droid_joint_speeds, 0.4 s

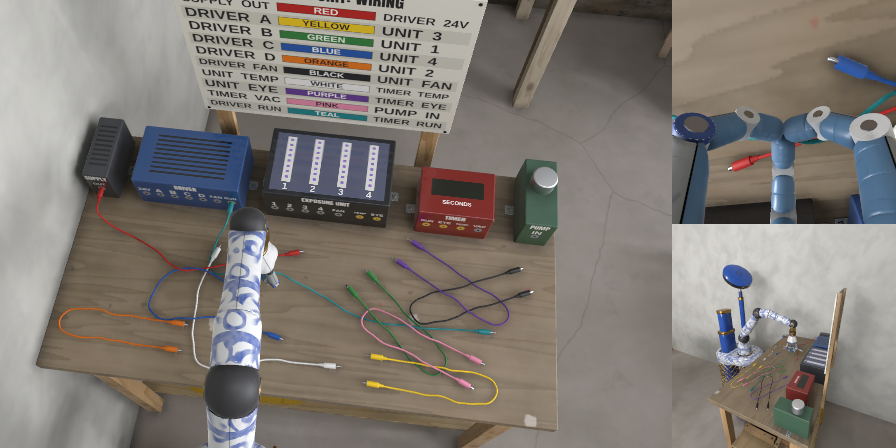R joints 4 29 11 79 -5 73 -44, 568 32 49, -2 0 -100, 62 78 -1, 1, tips 0 -9 134, 7 4 133, -7 4 133. Torso joints 367. Base. Camera 62 -193 1478, 41 5 -91, 12 -99 0

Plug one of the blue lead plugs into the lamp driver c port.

[-0.02, 0.18, -0.02, 0.01, -0.03, -0.20, 0.01, 1.00, 0.000, -0.005, 0.001, 0.008, 0.003, 0.003, -0.005, 0.003, 0.001, 0.000, 0.000, 0.000, 0.000]
